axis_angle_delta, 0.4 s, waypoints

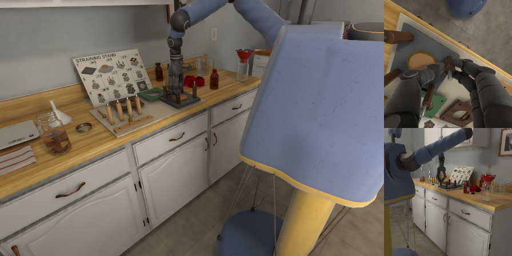R 623 -74 1013, 1 1 -100, -20 98 1, 11, tips 0 -17 176, 15 17 177, -15 15 177. Base. Camera -37 776 1426, 48 -71 -52, -84 -54 -2

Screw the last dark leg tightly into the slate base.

position: -0.2 0.0 0.2; rotation: 0.01 0.01 -1.00 45.7; gripper: 0.0; thumb: 0.0 2.8 -1.5; index: 0.0 -2.2 -1.0; middle: 0.0 -2.2 -1.0
base: 0.0 0.0 0.0
